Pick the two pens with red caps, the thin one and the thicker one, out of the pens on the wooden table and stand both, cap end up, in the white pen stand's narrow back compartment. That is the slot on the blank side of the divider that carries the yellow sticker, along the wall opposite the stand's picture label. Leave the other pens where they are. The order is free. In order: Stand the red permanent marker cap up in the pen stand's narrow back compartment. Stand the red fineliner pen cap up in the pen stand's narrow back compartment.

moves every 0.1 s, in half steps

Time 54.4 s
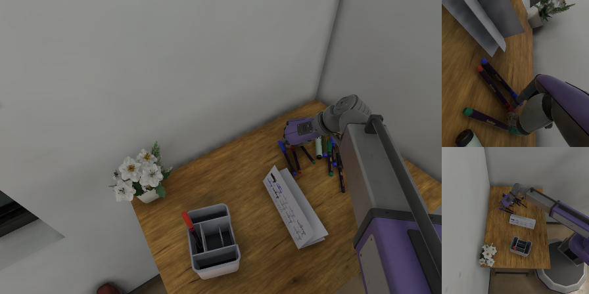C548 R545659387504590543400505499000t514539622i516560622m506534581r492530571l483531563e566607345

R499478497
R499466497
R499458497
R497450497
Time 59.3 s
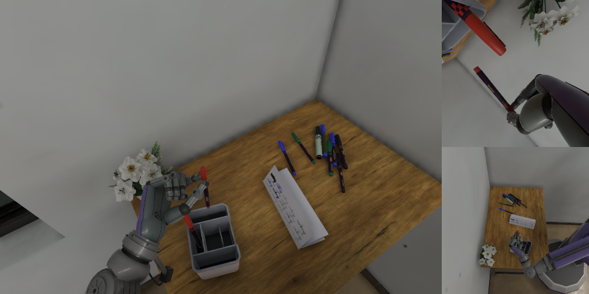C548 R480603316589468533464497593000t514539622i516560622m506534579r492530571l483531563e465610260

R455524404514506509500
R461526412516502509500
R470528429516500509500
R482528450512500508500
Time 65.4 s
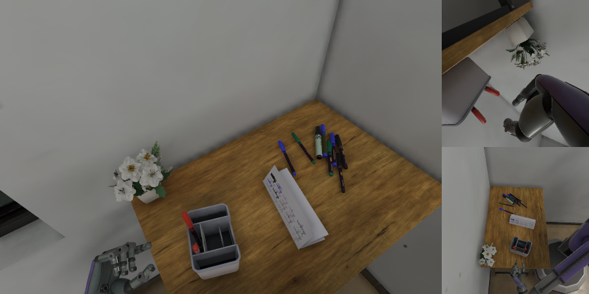C548 R451632294591464519475486596012t515526622i515569623m506536587r492531579l482532570e432640248

hold
hold
hold
hold
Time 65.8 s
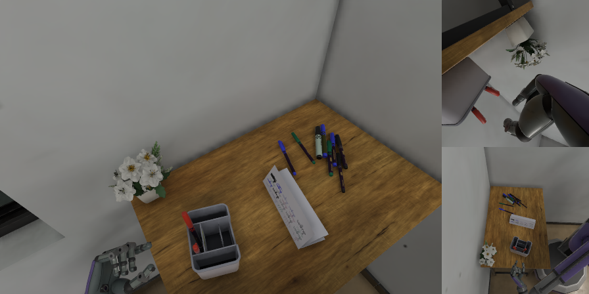C548 R451632294591464519475486596012t515526622i515569623m506536587r492531579l482532570e433640248

hold
hold
hold
hold
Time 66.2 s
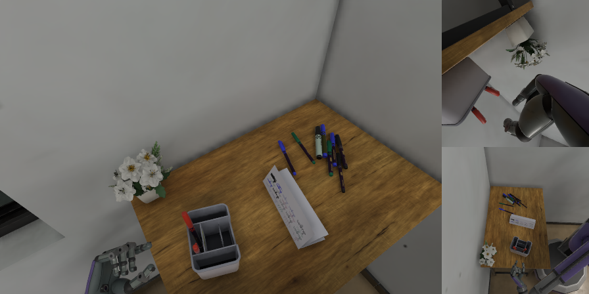C548 R451632294591464519475486596012t515526622i515569623m506536587r492531579l482532570e433640248

done
